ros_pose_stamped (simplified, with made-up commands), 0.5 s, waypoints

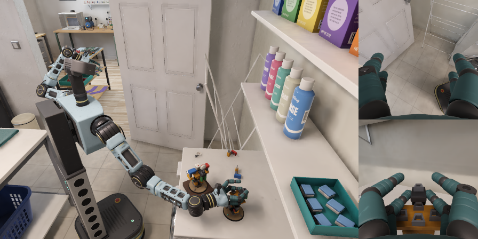R 403 -798 151, 91 -39 10, -40 -92 1, 45, tips 19 -31 131, 19 30 131, -19 20 134, -19 -19 134. L 317 418 401, 71 -22 -66, -31 -95 -2, 112, tips 19 66 131, 19 -66 131, -19 -66 131, -19 66 131. Base. Camera -236 -1133 958, 54 64 -54, 76 -65 -1
right_pose: {position: {x: 0.4026, y: -0.7980, z: 0.1506}, orientation: {x: 0.657, y: -0.131, z: 0.726, w: 0.153}}
right_gripper: {position: 0.0449}
right_thumb: {thumb_x: 0.0187, thumb_y: -0.0308, thumb_z: 0.1311}
right_index: {index_x: 0.0186, index_y: 0.0302, index_z: 0.1312}
right_middle: {middle_x: -0.0186, middle_y: 0.0200, middle_z: 0.1338}
right_ring: {ring_x: -0.0186, ring_y: -0.0191, ring_z: 0.1336}
left_pose: {position: {x: 0.3172, y: 0.4178, z: 0.4005}, orientation: {x: 0.900, y: -0.150, z: 0.407, w: 0.056}}
left_gripper: {position: 0.1117}
left_thumb: {thumb_x: 0.0186, thumb_y: 0.0661, thumb_z: 0.1310}
left_index: {index_x: 0.0186, index_y: -0.0661, index_z: 0.1310}
left_middle: {middle_x: -0.0186, middle_y: -0.0661, middle_z: 0.1310}
left_ring: {ring_x: -0.0186, ring_y: 0.0661, ring_z: 0.1310}
base: {forward: 0.0000, left: 0.0000, turn_left: 0.000}

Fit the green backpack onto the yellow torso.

right_pose: {position: {x: 0.4026, y: -0.7980, z: 0.1506}, orientation: {x: 0.657, y: -0.134, z: 0.726, w: 0.151}}
right_gripper: {position: 0.0451}
right_thumb: {thumb_x: 0.0187, thumb_y: -0.0310, thumb_z: 0.1311}
right_middle: {middle_x: -0.0186, middle_y: 0.0046, middle_z: 0.1291}
right_ring: {ring_x: -0.0186, ring_y: -0.0047, ring_z: 0.1292}
left_pose: {position: {x: 0.3187, y: 0.4165, z: 0.4005}, orientation: {x: 0.900, y: -0.150, z: 0.406, w: 0.055}}
base: {forward: -0.0008, left: 0.0000, turn_left: 0.000}
